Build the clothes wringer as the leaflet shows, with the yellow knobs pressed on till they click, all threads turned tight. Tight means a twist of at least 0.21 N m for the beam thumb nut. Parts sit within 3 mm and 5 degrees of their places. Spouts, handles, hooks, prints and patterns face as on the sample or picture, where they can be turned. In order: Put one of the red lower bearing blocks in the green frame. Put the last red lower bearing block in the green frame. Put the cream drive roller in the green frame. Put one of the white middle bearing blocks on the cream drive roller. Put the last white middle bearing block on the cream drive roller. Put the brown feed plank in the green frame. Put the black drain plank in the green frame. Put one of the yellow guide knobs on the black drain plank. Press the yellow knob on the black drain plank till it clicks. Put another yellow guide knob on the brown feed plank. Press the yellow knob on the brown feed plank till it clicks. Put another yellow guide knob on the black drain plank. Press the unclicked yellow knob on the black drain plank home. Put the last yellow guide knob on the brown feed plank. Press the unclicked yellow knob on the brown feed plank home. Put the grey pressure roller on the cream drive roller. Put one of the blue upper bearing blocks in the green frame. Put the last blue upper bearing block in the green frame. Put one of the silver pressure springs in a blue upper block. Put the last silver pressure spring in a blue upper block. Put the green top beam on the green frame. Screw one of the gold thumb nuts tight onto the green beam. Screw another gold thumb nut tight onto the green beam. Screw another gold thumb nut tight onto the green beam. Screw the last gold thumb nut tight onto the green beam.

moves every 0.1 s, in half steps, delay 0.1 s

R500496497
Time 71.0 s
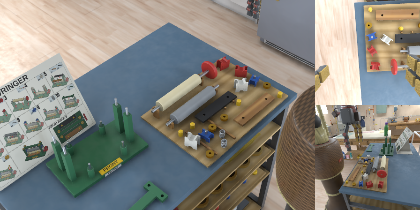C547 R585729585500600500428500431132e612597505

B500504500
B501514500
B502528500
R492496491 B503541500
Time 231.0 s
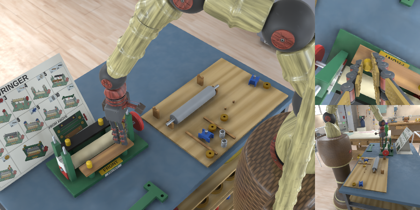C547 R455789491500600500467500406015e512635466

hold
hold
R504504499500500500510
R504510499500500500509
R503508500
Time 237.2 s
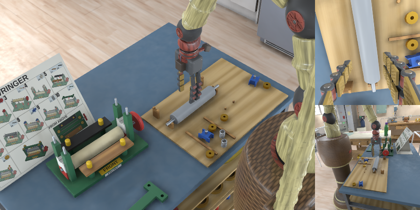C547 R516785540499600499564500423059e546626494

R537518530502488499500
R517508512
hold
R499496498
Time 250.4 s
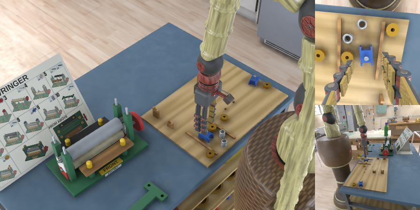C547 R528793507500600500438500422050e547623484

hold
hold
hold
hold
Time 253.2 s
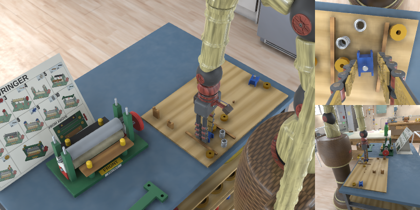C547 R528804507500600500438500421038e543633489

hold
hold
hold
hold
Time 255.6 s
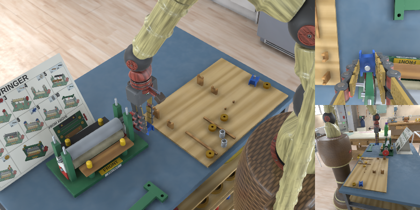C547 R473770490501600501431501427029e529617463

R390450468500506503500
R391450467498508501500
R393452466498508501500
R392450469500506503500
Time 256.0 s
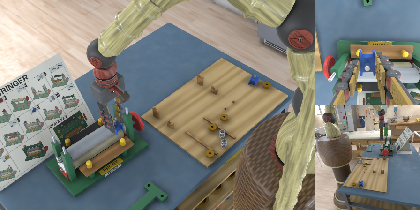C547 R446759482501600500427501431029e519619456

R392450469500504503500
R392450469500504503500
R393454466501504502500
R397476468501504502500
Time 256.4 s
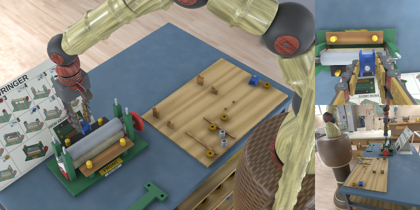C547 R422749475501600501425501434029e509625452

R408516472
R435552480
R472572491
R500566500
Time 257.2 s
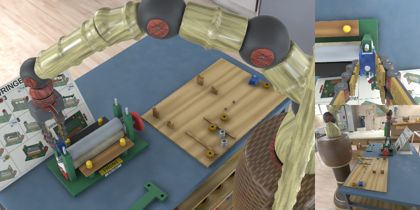C547 R408766471500600501424501435029e496641452

hold
hold
hold
hold
R506494501
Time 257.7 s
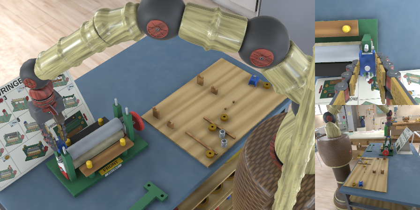C547 R408766471500600501424501435029e496641451

hold
hold
hold
R504500502
R506504501
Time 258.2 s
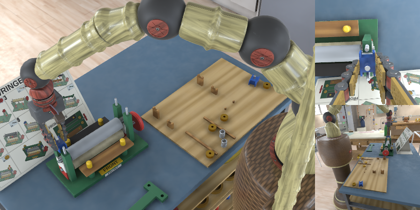C547 R408766471500600501424501435029e496641452

R504506499
R504504499
R504504499
R503504500
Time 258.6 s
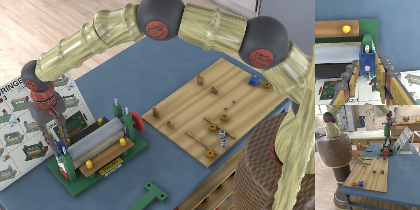C547 R408768471500600501424501435029e496642452

hold
hold
hold
hold
R504512499
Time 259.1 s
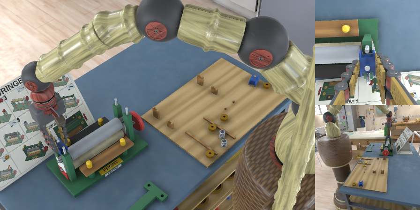C547 R408769471500600501424501435029e495643452

R504530499
R504542499
R503538500
R504528499
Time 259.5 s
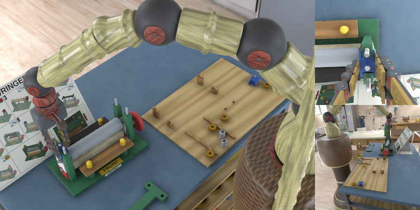C547 R408775471501600501424501435029e494646452

R504516499
R504504499
hold
hold
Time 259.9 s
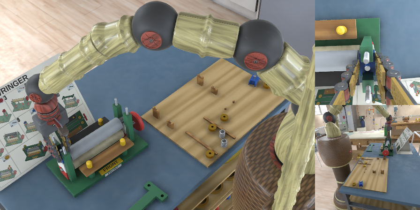C547 R408780471500600501424501435029e493649452

hold
R503496500498500501515
hold
R504496502500502500500
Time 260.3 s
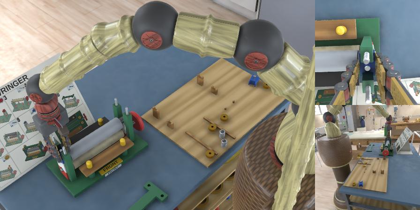C547 R408780471500600501424500435029e493649452

hold
R504496499
hold
hold
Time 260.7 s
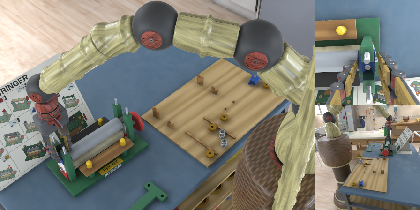C547 R408780471500600501424501435044e493649453

hold
R503492500
R503480500
R503464500
R504440499
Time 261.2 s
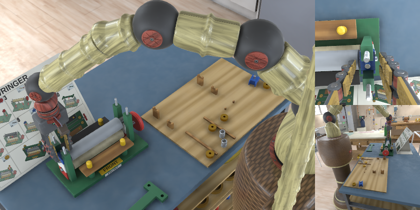C547 R408777471500600501424501435044e494647452

R504418499
R504392502
R512384506
R546406525499504498500
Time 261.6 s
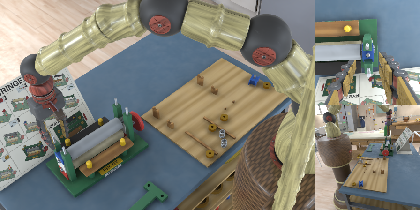C547 R409756471500600501424500435044e500635451

R578438545499510498500
R600478561499514498500
R606504564500516500500
R608520564502516499500
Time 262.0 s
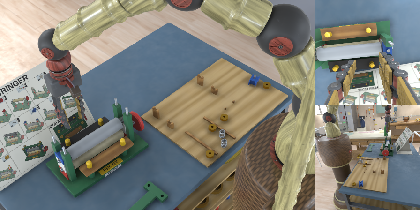C547 R425750481500600500419500441044e509625454

R607520563502518499500
R607520563499520498500
R607518563499522498500
R608518564502522499500
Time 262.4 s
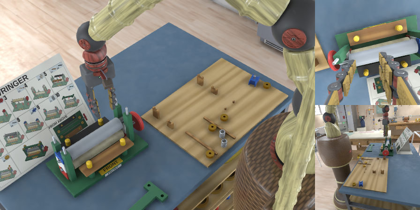C547 R447755495499600500412499453044e520619461

R610520563502522499500
R609520561502524499500
R607520563502524499500
R607520563502524499500
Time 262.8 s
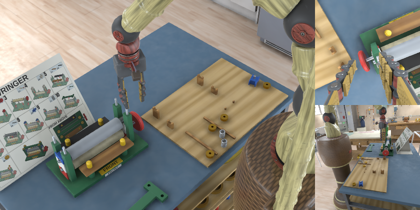C547 R469759508499600500405500469044e531615467

R607520563500526500500
R606520564500526500500
R607520563500526497500
R607520563500526497500
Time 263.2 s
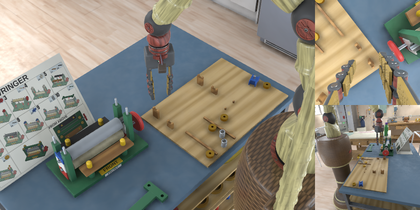C547 R492765522499600500401499487044e540614475

R607520563502526499500
R607520565502526499500
R607520566502524499500
R608520564502524499500
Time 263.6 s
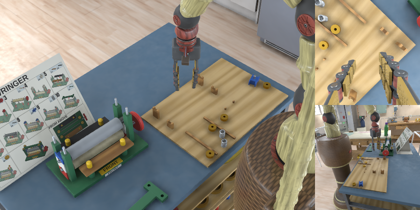C547 R514769536499600499400499507044e549616484

R607520563502524499500
R607520563502524499500
R606522564500524497500
R606520564500522497500
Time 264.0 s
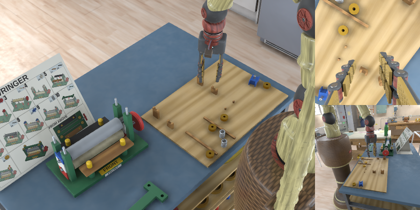C547 R540775551499600499404499526044e563620496

R606520564503520497500
R606520564503520497500
R604520562502518499500
R604522562502516499500
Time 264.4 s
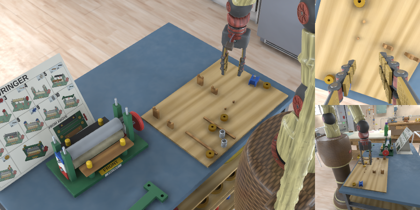C547 R559779563499600499408499539044e571624503

R601524562502514499500
R591530555502512499500
R574536543503508497500
R544540526502504496500
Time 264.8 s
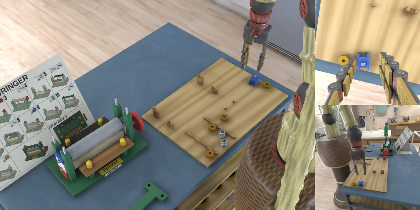C547 R580786576499600499412499548044e583631512

R517534512
R504520502502500499500
hold
hold
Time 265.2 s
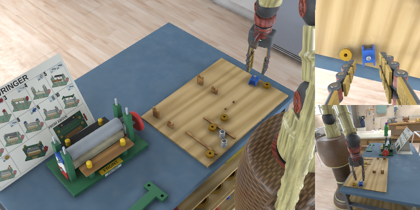C547 R584793578500600500413500549044e586638517

hold
hold
hold
R496498498
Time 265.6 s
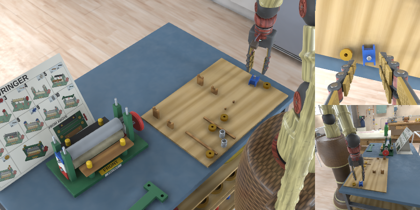C547 R584792578500600500413500549044e586638517

R495498497
R496498495
hold
hold
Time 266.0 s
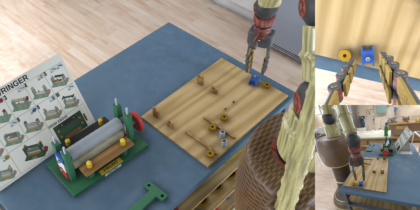C547 R583793578500600500413500549044e586638517

hold
R500512497
R499528498
R500540497
R499538498
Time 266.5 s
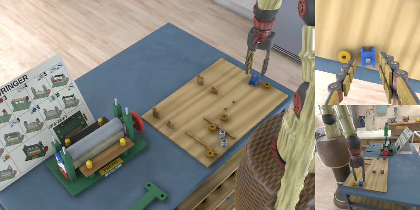C547 R583796578500600500413500549044e586641519

R500530497
R500518497
hold
hold
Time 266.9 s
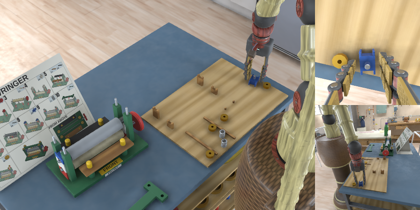C547 R583803579500600500413500549044e586646522

R500496497
R500498497500498500500
hold
hold
